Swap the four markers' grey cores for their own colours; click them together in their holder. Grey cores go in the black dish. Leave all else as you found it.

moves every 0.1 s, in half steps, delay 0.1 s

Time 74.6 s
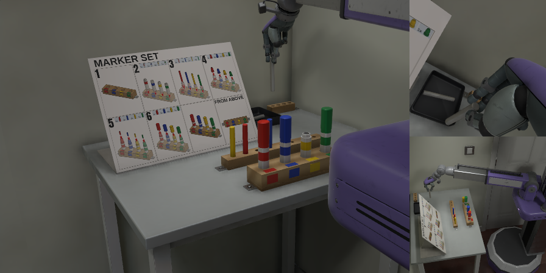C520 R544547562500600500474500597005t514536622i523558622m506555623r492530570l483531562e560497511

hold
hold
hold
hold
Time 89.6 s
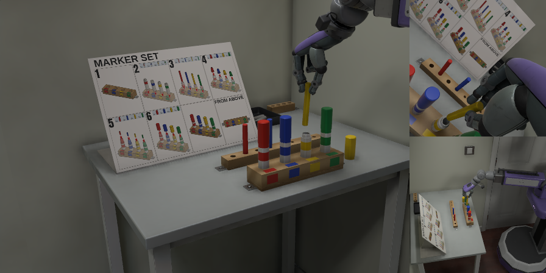C520 R552550480500600500444500583007t515535622i524557621m506558623r492530573l482532565e576501435

R504512500
R507522499
R507522499
R504514497t501504499i500499500r500500498
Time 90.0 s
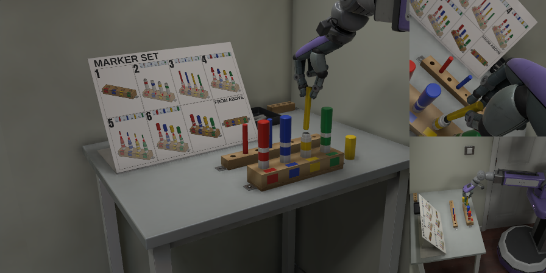C520 R553553481500600500444500583007t515535622i524557621m506558623r492530573l482532565e576503435

R501510498
R501508498
R500510500
R500512500
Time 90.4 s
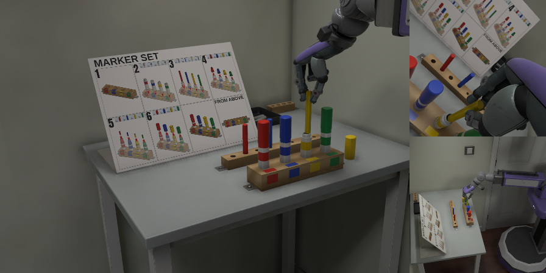C520 R553555480500600500444500583006t515536622i524557622m506557622r492530572l482532565e577505435

hold
R503502499
hold
hold
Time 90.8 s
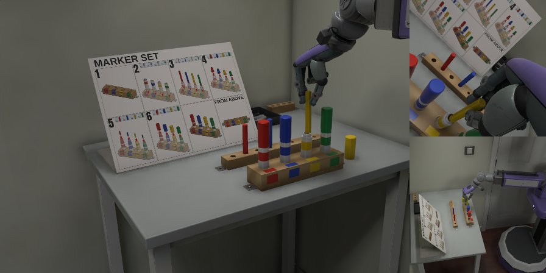C520 R553557480500600500444500583006t515536622i524557622m506557622r492530572l482532565e576506435

hold
R501496498
R501492498
hold
Ri499497499m500499500
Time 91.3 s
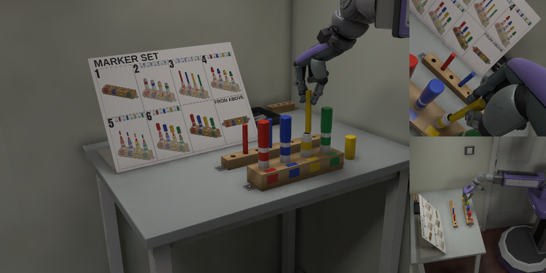C520 R553556480500600500444500583006t515536622i524557622m506557622r492530572l482532565e577505435

hold
hold
R499496502
R496496503
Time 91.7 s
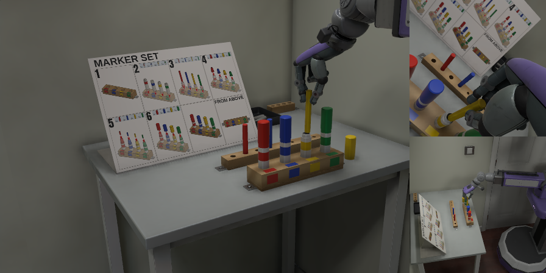C520 R553556480500600500444500583006t515536622i524557621m506557623r492530572l482532565e577505435

R497496501
hold
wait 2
R503502499
R503504499
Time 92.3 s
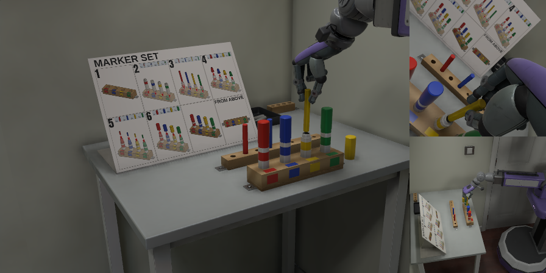C520 R552555481500600500444500583006t515536622i524557621m506557623r492530572l482532565e576505435

R501506498
R500508500
R500512500
R503510499
